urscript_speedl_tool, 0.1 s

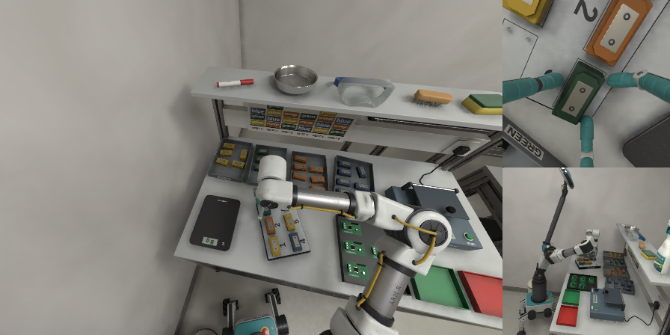R 53 689 265, -2 100 1, -99 -2 -16, 53, tips 0 -34 200, 28 16 199, -28 17 199. Base. Camera 737, 0 82 57, 100 0 0

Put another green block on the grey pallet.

speedl(in_tool([-0.002, 0.001, -0.039, 0.00, 0.00, 0.00]), a=5)
rq_move(175)
set_thumb([0.000, 0.000, 0.000])
set_index([0.000, 0.000, 0.000])
set_middle([-0.009, -0.005, 0.001])
set_base([0.000, 0.000, 0.00])
